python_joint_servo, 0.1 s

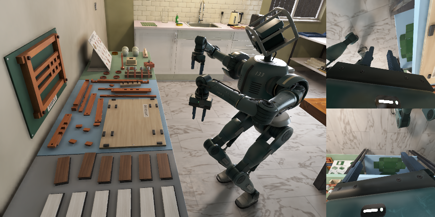R joints 108 99 -75 133 -69 115 -142, 242 -388 187, 0 0 -100, 0 100 0, 110. L joints 90 24 -81 90 90 -99 -67, 479 72 108, 0 0 -100, 73 -69 0, 38. Torso joints 251. Base. Camera 1028 881 712, -34 -79 -50, -93 37 5
right.servo_j([1.883, 1.736, -1.318, 2.320, -1.204, 2.008, -2.482])
right.gripper.move(0.110)
left.servo_j([1.576, 0.415, -1.420, 1.570, 1.579, -1.723, -1.172])
left.gripper.move(0.038)
torso.move(0.251)
base.move(0.000, 0.000, 0.000)

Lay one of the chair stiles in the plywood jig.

right.servo_j([1.882, 1.737, -1.319, 2.318, -1.206, 2.007, -2.485])
left.servo_j([1.576, 0.412, -1.421, 1.568, 1.579, -1.724, -1.170])
base.move(0.001, -0.002, -0.002)
